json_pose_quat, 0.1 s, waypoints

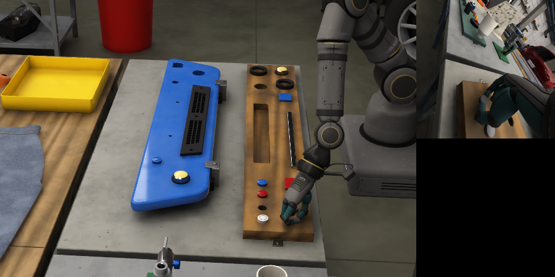R 311 290 -2, 1 0 -100, 71 70 0, 7, tips 14 24 91, 15 52 92, 5 37 63. Base. Camera 453 1587 969, 4 -86 -50, -100 -6 2
{"arm": {"position": [0.311, 0.290, -0.002], "rotation": [0.003, 0.386, 0.923, 0.000], "gripper": 0.007, "thumb": [0.014, 0.024, 0.091], "index": [0.015, 0.052, 0.092], "middle": [0.005, 0.037, 0.063]}, "base": [0.000, 0.000, 0.000]}

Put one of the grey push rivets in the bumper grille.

{"arm": {"rotation": [-0.002, 0.385, 0.923, 0.001], "gripper": 0.006, "thumb": [0.014, 0.023, 0.090], "index": [0.015, 0.050, 0.092], "middle": [0.005, 0.037, 0.062]}, "base": [0.001, -0.001, 0.001]}
